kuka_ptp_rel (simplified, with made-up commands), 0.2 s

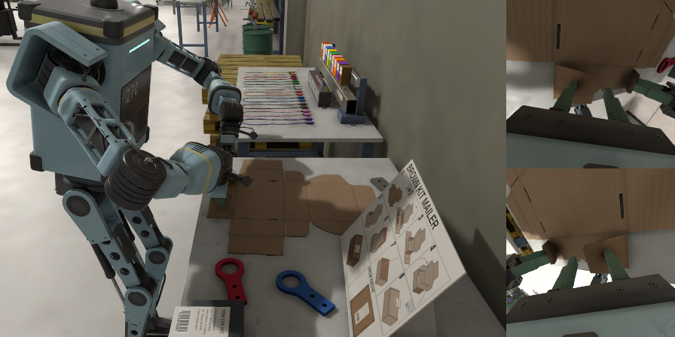R joints 67 43 -92 111 70 -46 66, 348 -72 56, 0 53 -85, 1 -85 -53, 50. L joints 58 44 -82 112 68 -52 63, 342 81 57, 0 -53 -85, 0 -85 53, 50. Torso joints 506. Base. Camera 522 -1150 725, -7 88 -47, 100 8 1

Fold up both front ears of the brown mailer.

R: PTP_REL {A1 -1.52, A2 -2.29, A3 -0.35, A4 -2.64, A5 -1.49, A6 0.98, A7 0.09}
R: GRIP(50.3)
L: PTP_REL {A1 -1.30, A2 -2.34, A3 -0.55, A4 -2.60, A5 -1.66, A6 0.98, A7 -0.02}
L: GRIP(50.2)
